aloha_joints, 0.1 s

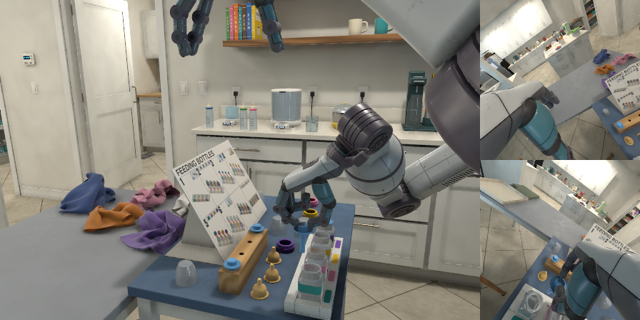R joints 68 20 -49 125 17 -114 58, 623 15 182, 1 0 -100, 100 -5 1, 8, tips 24 37 133, 27 74 135, 9 56 79. L joints 121 46 -56 104 72 -104 49, 716 213 568, 0 0 -100, -100 0 0, 119, tips 22 14 152, 30 -130 154, 6 -130 154. Torso joints 465. Base. Camera 529 785 535, 29 -93 -25, -96 -29 -2
[2.106, 0.807, -0.981, 1.813, 1.251, -1.823, 0.856, 1.00, 0.022, 0.014, 0.152, 0.030, -0.130, 0.154, 0.006, -0.130, 0.154, 1.179, 0.343, -0.851, 2.176, 0.302, -1.982, 1.019, 0.07, 0.024, 0.037, 0.133, 0.027, 0.074, 0.135, 0.009, 0.056, 0.079, 0.465, 0.000, 0.000, 0.000]

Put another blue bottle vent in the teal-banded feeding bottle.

[2.105, 0.806, -0.981, 1.812, 1.249, -1.823, 0.856, 1.00, 0.022, 0.014, 0.152, 0.030, -0.130, 0.154, 0.006, -0.130, 0.154, 1.171, 0.326, -0.906, 2.190, 0.282, -1.998, 1.065, 0.00, 0.025, 0.041, 0.131, 0.027, 0.071, 0.134, 0.009, 0.056, 0.079, 0.465, 0.000, 0.000, 0.000]
